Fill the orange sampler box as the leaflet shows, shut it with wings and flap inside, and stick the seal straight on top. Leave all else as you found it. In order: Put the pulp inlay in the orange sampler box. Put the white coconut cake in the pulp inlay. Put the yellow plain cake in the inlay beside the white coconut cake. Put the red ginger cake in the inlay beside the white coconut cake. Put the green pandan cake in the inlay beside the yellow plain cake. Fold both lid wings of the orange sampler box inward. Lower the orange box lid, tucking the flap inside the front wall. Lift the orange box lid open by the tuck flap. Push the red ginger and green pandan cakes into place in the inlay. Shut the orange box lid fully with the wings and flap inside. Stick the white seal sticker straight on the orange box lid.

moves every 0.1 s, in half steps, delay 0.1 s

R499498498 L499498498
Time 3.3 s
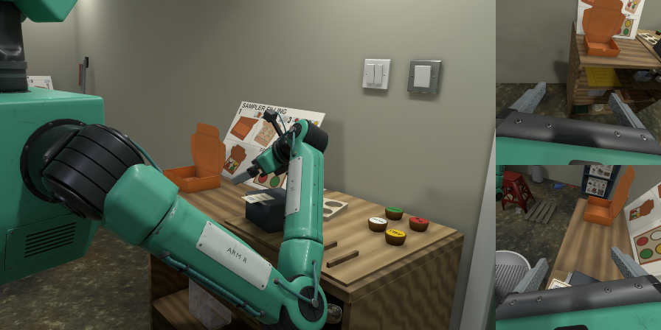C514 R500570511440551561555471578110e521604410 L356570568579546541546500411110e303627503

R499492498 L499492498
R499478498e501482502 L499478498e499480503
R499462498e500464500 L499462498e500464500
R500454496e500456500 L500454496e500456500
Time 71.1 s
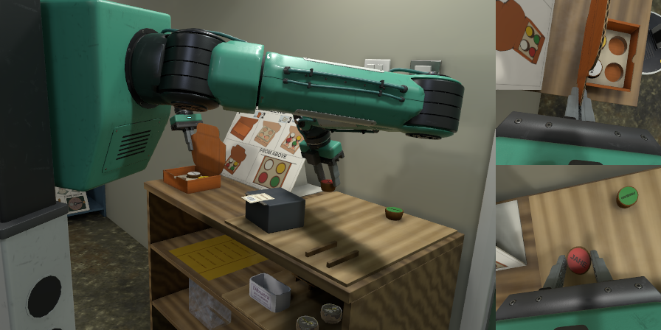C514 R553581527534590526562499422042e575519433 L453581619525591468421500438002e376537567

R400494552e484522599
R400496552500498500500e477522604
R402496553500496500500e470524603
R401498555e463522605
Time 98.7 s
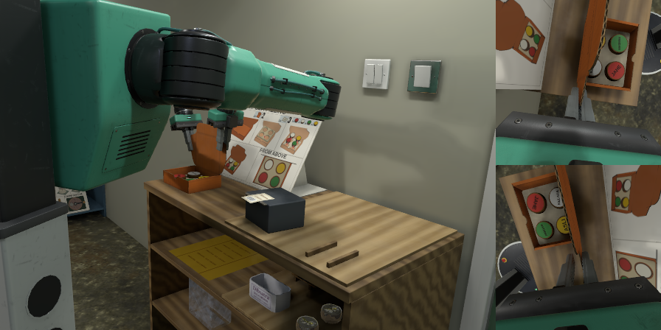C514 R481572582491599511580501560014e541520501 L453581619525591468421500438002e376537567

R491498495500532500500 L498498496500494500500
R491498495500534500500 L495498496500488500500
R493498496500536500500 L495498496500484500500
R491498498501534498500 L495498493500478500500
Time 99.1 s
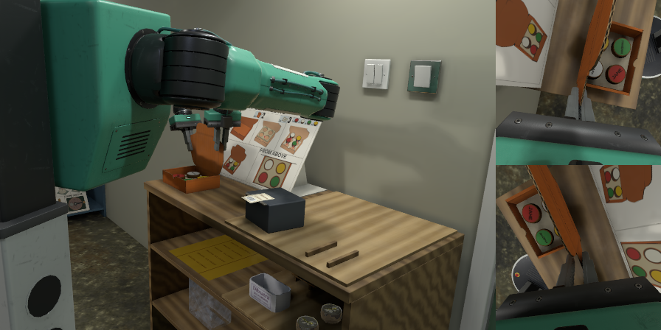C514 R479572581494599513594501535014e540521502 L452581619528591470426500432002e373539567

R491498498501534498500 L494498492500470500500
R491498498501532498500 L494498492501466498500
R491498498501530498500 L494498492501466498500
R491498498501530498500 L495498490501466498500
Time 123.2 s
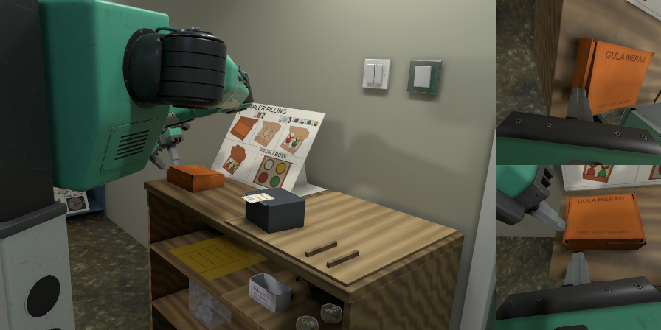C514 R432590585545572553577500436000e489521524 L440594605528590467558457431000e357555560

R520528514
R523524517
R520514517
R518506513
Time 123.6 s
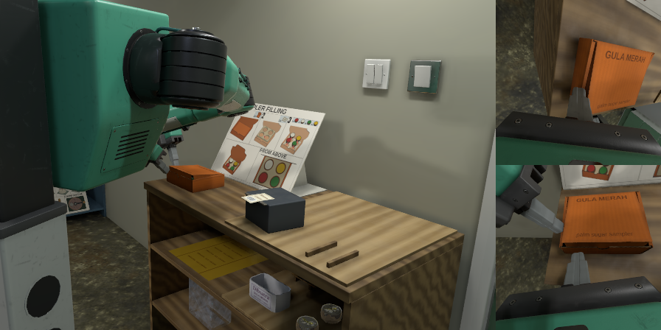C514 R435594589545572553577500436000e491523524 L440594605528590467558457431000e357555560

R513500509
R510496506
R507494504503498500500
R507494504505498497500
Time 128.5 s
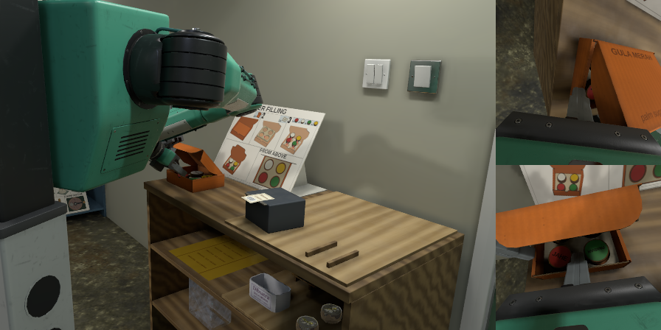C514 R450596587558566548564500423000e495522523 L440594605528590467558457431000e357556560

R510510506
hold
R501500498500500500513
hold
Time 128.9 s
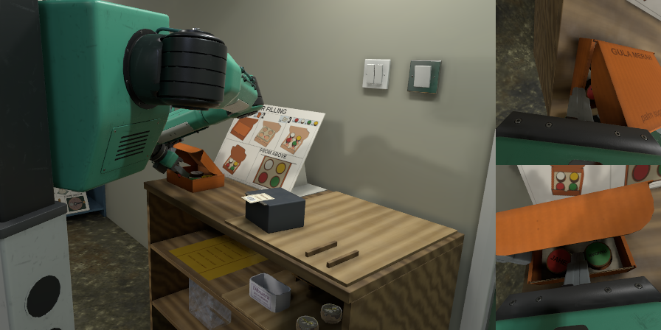C514 R452597588558566548564500423000e496523523 L440594605528590467558457431000e357556560

hold
hold
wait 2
R504500501
R506500502
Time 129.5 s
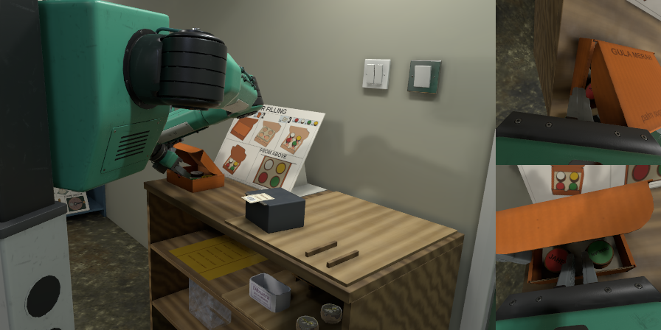C514 R451598588558566548564500423013e496523523 L440594605528590467558457431000e357556560

R509500505
R510500506
R509502505
hold
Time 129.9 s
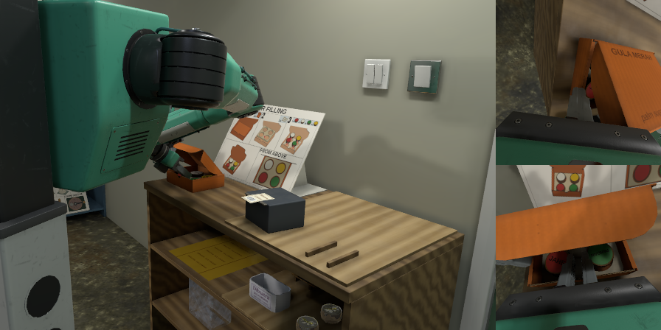C514 R452597589557566548564500423012e496523523 L440594605528590467558457431000e357556560

hold
hold
hold
hold
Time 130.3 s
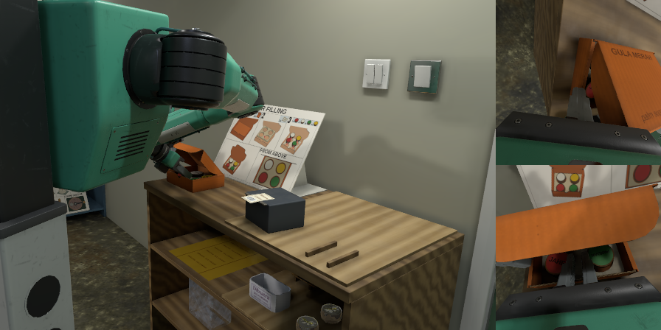C514 R453598589558566548564500423013e496523523 L440594605528590467558457431000e357556560

R504500498
hold
hold
hold
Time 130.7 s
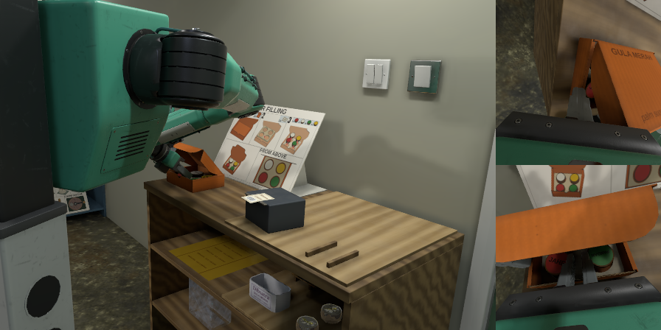C514 R453598589557566548564500423013e496523523 L440594605528590467558457431000e357556560

hold
hold
hold
hold
R501500498
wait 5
L500510497
hold
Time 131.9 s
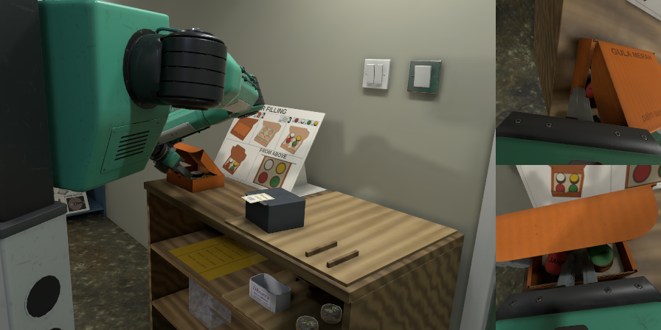C514 R453598589558566548564500423013e496523523 L440594605528590467558457431000e357556560

hold
R497498495
R492494491500498503500
R488486487
R486480485500500500500
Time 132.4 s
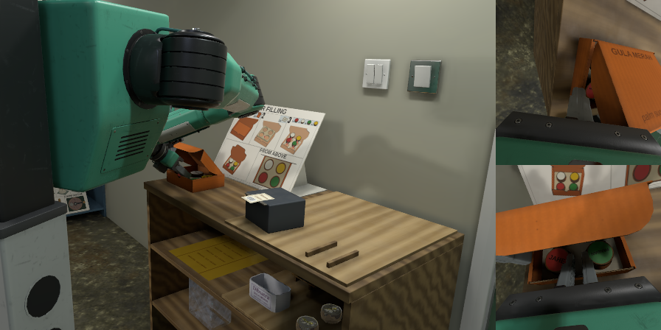C514 R452597587557567548565500424013e496523523 L440594605528590467558457431000e357556560

R483478483
R482476482501500498500
R471468475504500495500
R464460469508500491500
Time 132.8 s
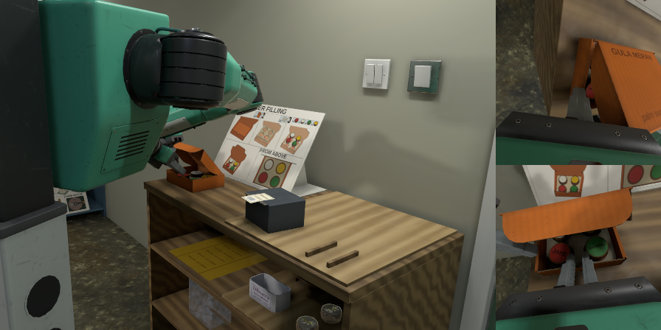C514 R447592584557566549565500424013e496521523 L440594605528590467558457431000e357556560

R466462469508500491500
R474470475505502494500
R486482485503502497500
R497494495501500498500
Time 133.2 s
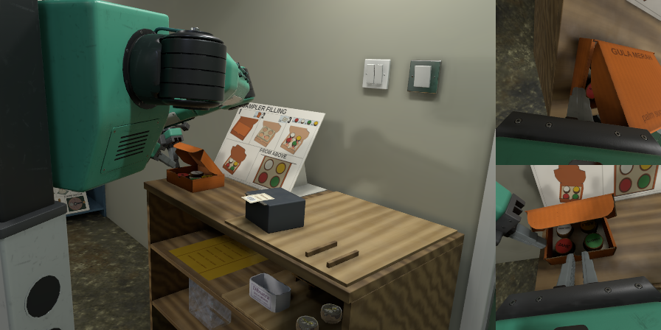C514 R440585578561560551564500423013e489518525 L440594605528590467558457431000e357556560

hold
R503500500
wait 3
R503500500
hold
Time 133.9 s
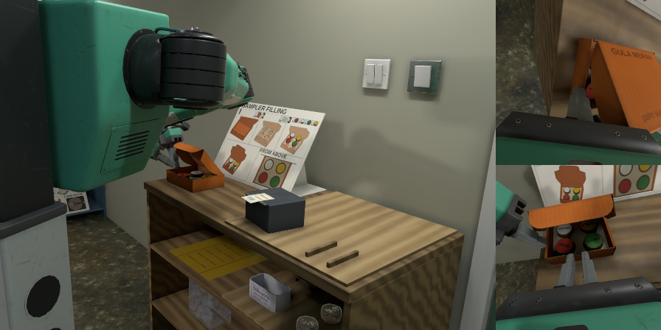C514 R440585578561560552564500424013e489518525 L440594605528590467558457431000e357556560

hold
hold
R502490501496494499507
R502480501489486498500
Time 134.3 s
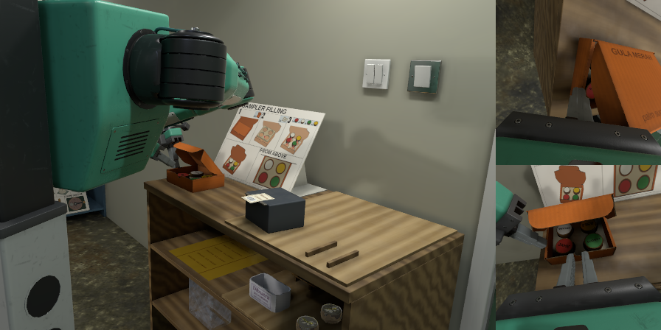C514 R440584578560560552566499425016e490517525 L440594605528590467558457431000e357556560

R504470501484478497500
R506466502480474496500
R507466504479472497500
R509466505477470496500
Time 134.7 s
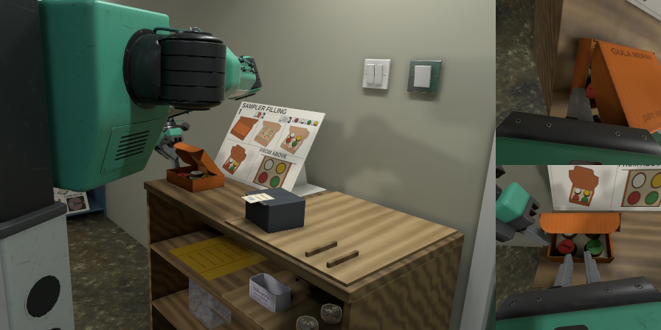C514 R441578579554566553577489437020e494511525 L440594605528590467558457431000e357556560

R510468506477470496500
R509470508477472496500
R512474508477472496500
R513476509479472497500
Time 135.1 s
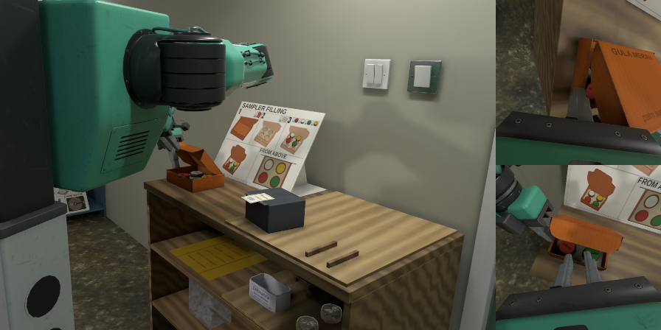C514 R443572581544574552588477459020e501503523 L440594605528590467558457431000e357556560

R515478510479472497500
R515482510477470496500
R515486510478470495500
R515486510480472496500
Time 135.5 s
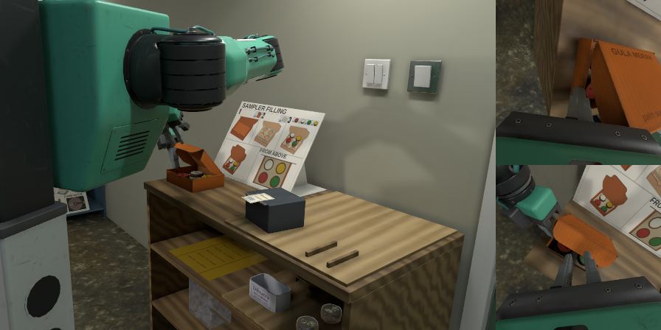C514 R446567584534582547594469487020e509497521 L440594605528590467558457431000e357556560

R515488510479472497500e516486493
R516492509477470496500e512488495
R516494509477470496500
R513494506479472497500
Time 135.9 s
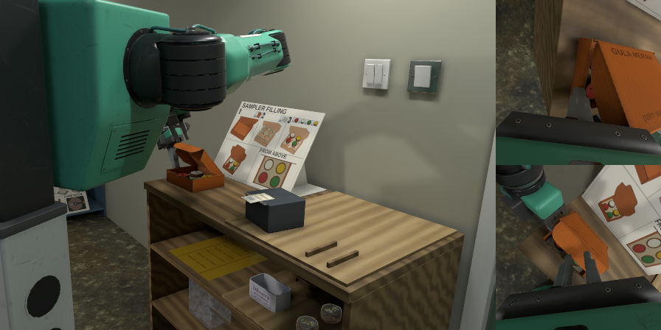C514 R449566586528588540593466510020e512495519 L440594605528590467558457431000e357555560

R513496506479472497500
R512496505478470495500
R510498503478470495500
R509498502477472496500
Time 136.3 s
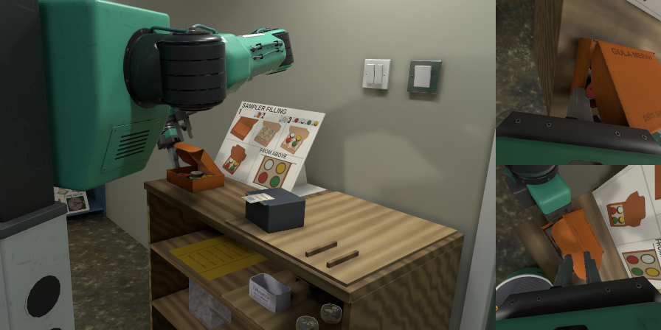C514 R451565587522593530587467536020e514494518 L440594605528590467558457431000e357555560

R507498501479472497500
R506498500481474497500
R506498500484480497500
R504498498489486498500
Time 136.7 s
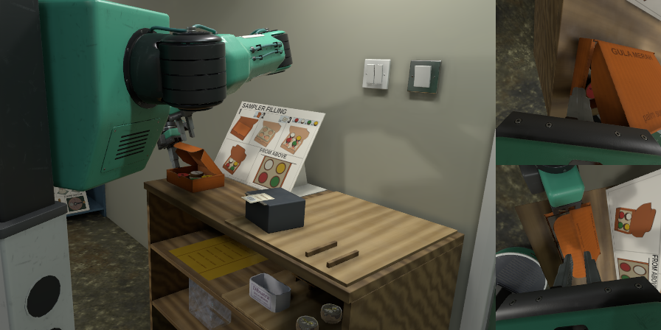C514 R453565588520596519577473557020e513495519 L440594605528590467558457431000e357555560

R504498498494492498500
hold
hold
R511504484
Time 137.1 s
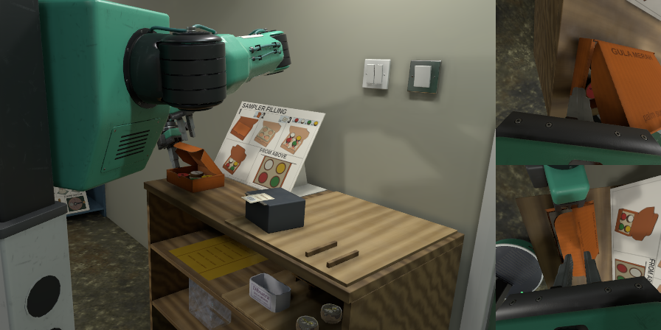C514 R453565588520597516574474562020e512495519 L440594605528590467558457431000e357555560

R522510469502500501500
R525520471
R521528481
R514530493
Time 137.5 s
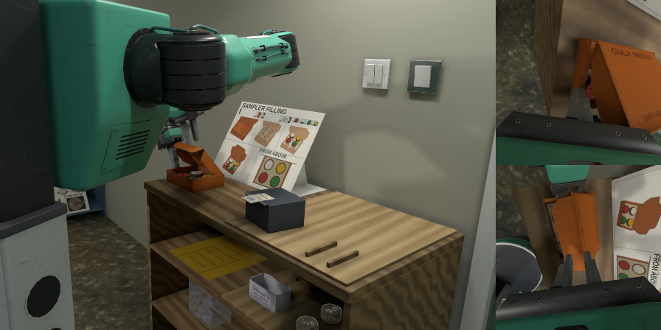C514 R458569582519597517574474562020e518496517 L440594605528590467558457431000e357555560

R509528502
R510526506
R513522509
R515522510
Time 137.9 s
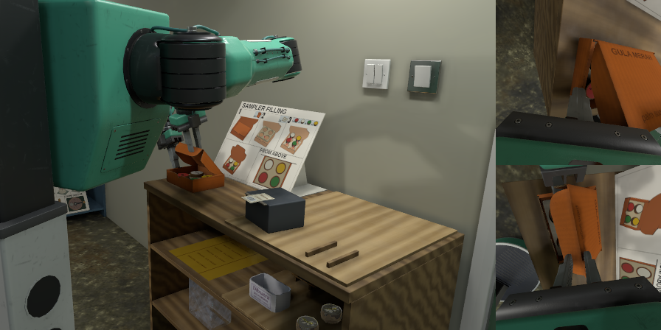C514 R459574583519597517574474562020e519499517 L440594606528590467558457431000e357555560

R513520509
R509514505
R504506501501500498500
R500506497505500494500
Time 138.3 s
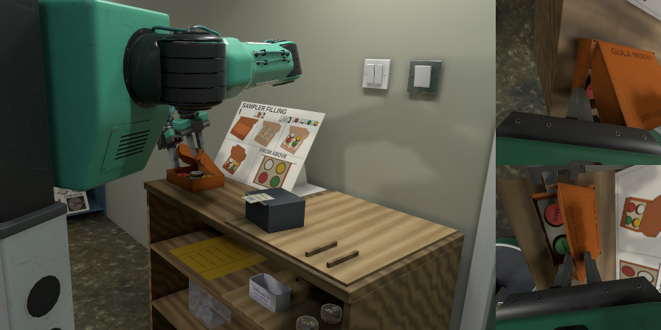C514 R461577585519597517574475562020e519501517 L440594605528590467558457431000e357555560

R495510493510500488500
R492516491516500482500
R489520488520500477500
R489522488521500476500
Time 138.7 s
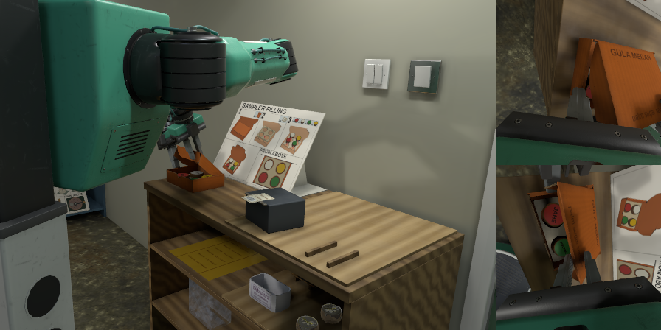C514 R459580583532591527570458559020e515500519 L440594605528590467558457431000e357555560

R489524488521500476500
R491524489521502476500
R492526491520502477500
R494526492520500477500
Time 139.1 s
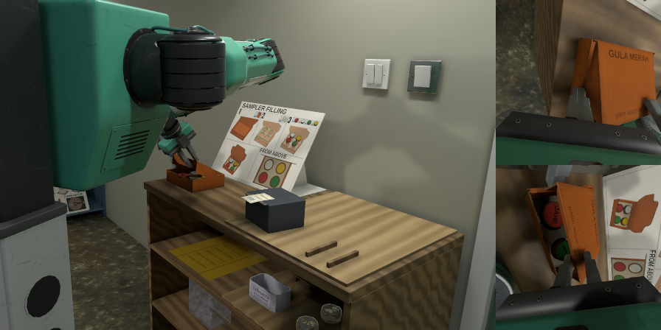C514 R457586581548578540560438550020e505501522 L440594605528590467558457431000e357555560

R495524493518500479500
R494522495508500491500
R495516496496500505500
R498508496486500517500
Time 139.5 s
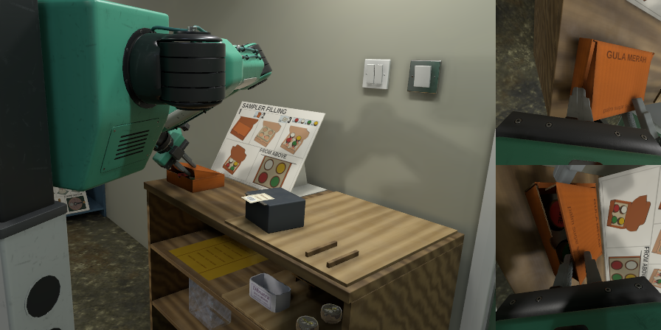C514 R456591580554571545555430546021e500504524 L440594605528590467558457431000e357555560

R500502497479500524500
R500500497478500526500
R500500497479500527500e539504488
R495502496479500527500
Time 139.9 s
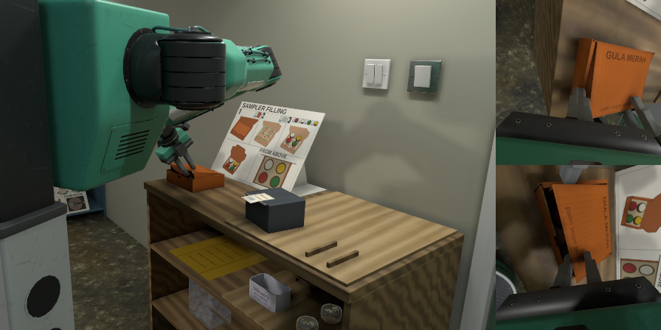C514 R455591580539586533566449555022e508505521 L440594605528590467558457431000e357555560

R494504495479500524508
R489508491484498518500
R489508488491500513516
R491506489
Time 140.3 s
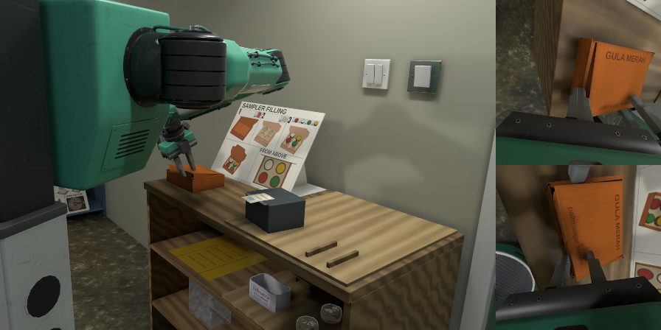C514 R453593578527594523572465560046e512507520 L440594606528590467558457431000e357555560

hold
hold
hold
R501504498 L497500500
R501508498 L493490505
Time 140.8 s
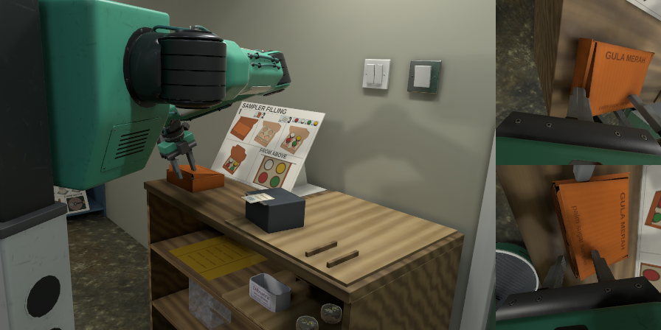C514 R453593578526594523572466560046e512508520 L440594606528590467558457431000e357555560

R503510500 L482482518
R503510500 L469474534
R503514500 L457470547
R503518500 L453470555
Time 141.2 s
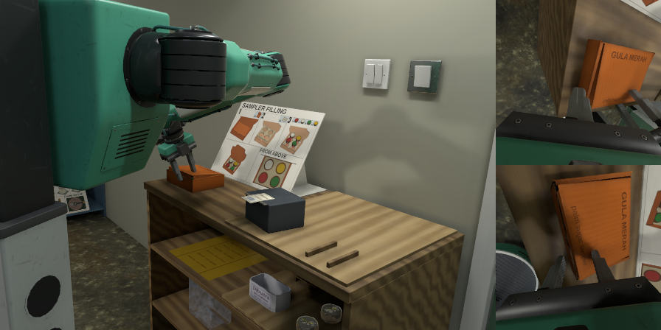C514 R453594578526594523572465560046e512508520 L435590611527591468558458431000e356552562

R504524501 L460476547
R504526501 L471482533500500500500
R504528501 L489490516
R504526501495498503500
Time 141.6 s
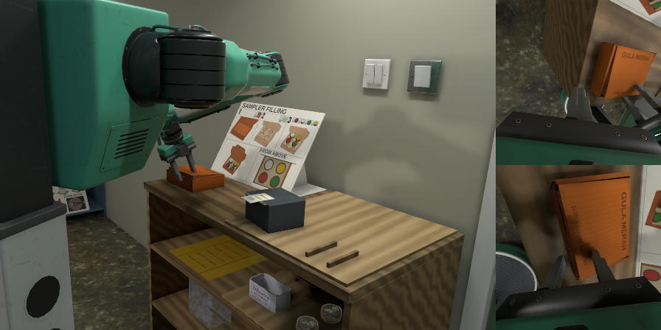C514 R453594578528593524572463559047e511509520 L427585620527591468558458431000e355546565

L502502501
hold
hold
hold
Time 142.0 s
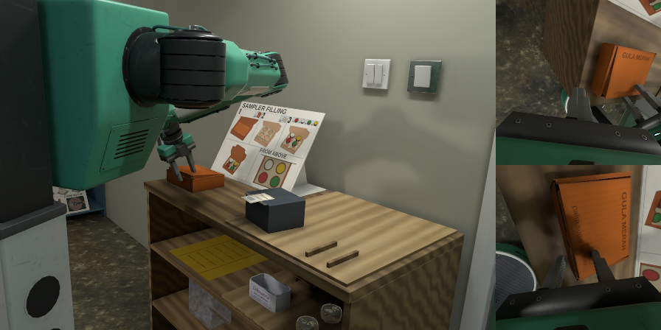C514 R453594578528593524571463560047e511509520 L427585620527591468558458431000e355545565

hold
hold
L500502503
hold
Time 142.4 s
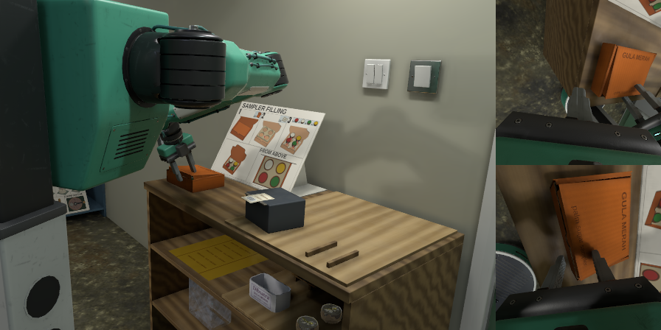C514 R453594578528593524571463560047e511509520 L427585621527591468558458431000e355545565

hold
hold
R504516501
R504506501
R504496501
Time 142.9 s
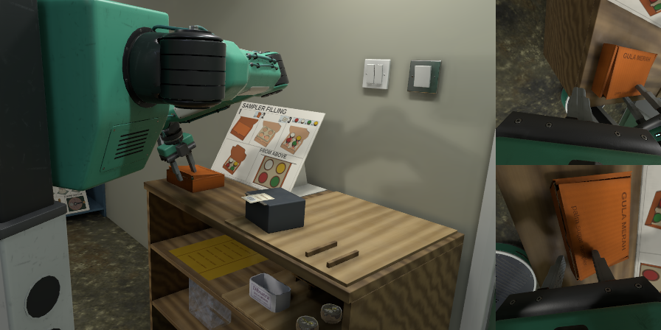C514 R453594578528593523571464560046e511508520 L427586621527591468558458431000e356545565

R503490500
R489488488
R477488475500500503500
R481500479
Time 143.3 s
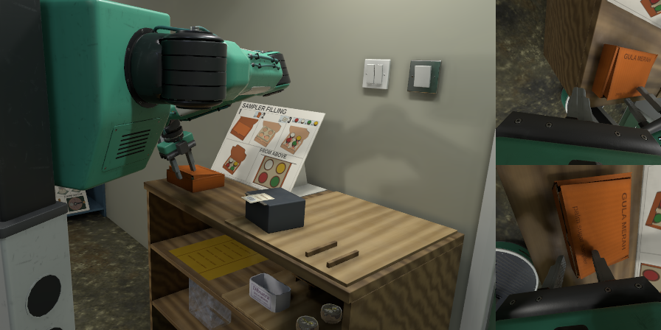C514 R452593577526594522572466561046e512508520 L427586621527591467558458431000e355545565

R492514491
R500522497
R501524498
R501528498
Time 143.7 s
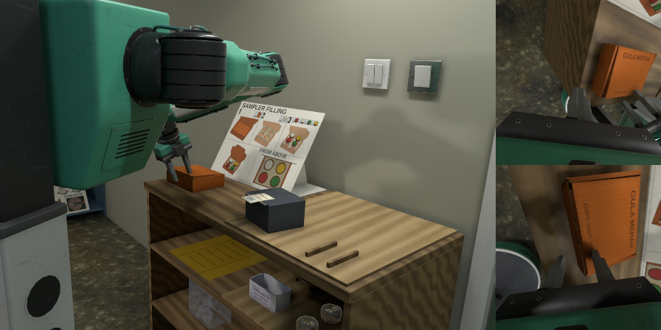C514 R450595575526594522572466561046e511509520 L427586621527591468558458431000e355545565

R501524498 L501498498
hold
R503512500
hold
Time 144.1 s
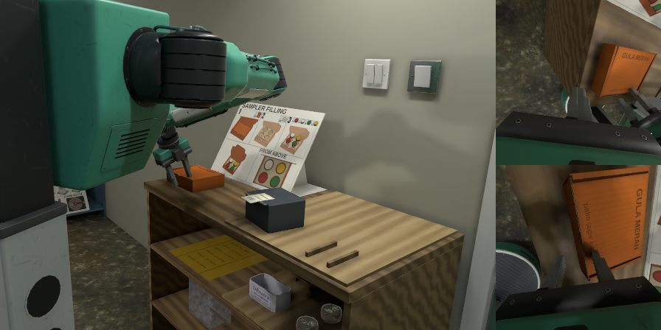C514 R450598575527594523572465560046e510511520 L427586621527591468558458431000e355545565

hold
R503484500
R507458498
R529440488499498507500
R553438475501496511500 L502494491500500500531
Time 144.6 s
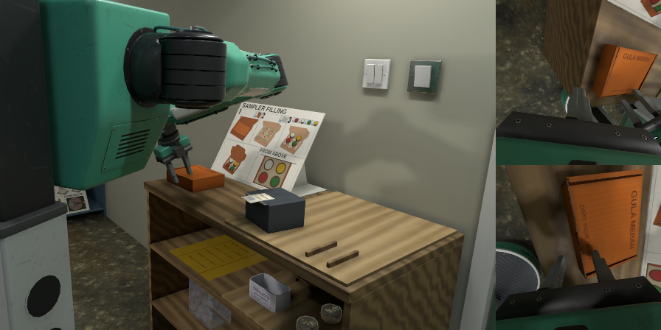C514 R451592575526594522572466561046e515506519 L427586622527590467558457431000e355545565

R577454466501494514500 L513494472497496497500
R591472462503492515460e607478436 L526494451494492495500
R596484461501492517460 L537494429491486492500
R596486461501492517466 L544492414487484491500
